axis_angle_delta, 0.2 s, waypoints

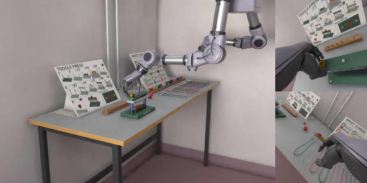R 352 -299 182, -4 13 -99, 96 26 0, 13, tips 15 27 125, 22 67 126, 5 43 74, -11 40 66, -27 38 59. L 464 346 128, -1 -1 -100, -94 -34 1, 35, tips 15 -22 124, 23 -72 125, 5 -72 125, -11 -40 66, -27 -38 59. Base. Camera -315 1648 496, 48 -85 -23, -87 -49 0

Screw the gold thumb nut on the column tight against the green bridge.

right position: 0.0 0.0 0.0; gripper: 1.3; thumb: 0.0 0.0 0.0; index: 0.0 0.0 0.0; middle: 0.0 0.0 0.0; ring: 0.0 0.0 0.0; little: 0.0 0.0 0.0
left position: 0.2 0.0 0.0; rotation: 0.02 0.00 1.00 28.9; gripper: 3.5; thumb: 0.0 0.0 0.0; index: 0.0 0.1 0.0; middle: 0.0 -0.1 0.0; ring: 0.0 -0.1 -0.1; little: 0.0 0.0 -0.1
